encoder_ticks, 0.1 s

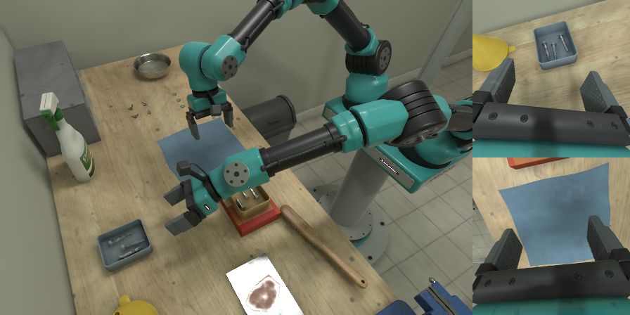R joints -13 45 71 -4 65 -74, 732 -130 136, 1 29 -96, 100 -2 1, 94. L joints -10 61 53 107 -10 36, 930 47 101, 90 -14 -42, -29 -91 -30, 94. Camera 1002 437 732, -35 -56 -76, -86 51 2
1897,2557,2852,2007,2785,1203,94,1934,2738,2652,3260,1936,2462,94

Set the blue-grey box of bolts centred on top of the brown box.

1898,2557,2851,2008,2786,1202,94,1930,2802,2553,3374,1873,2483,94
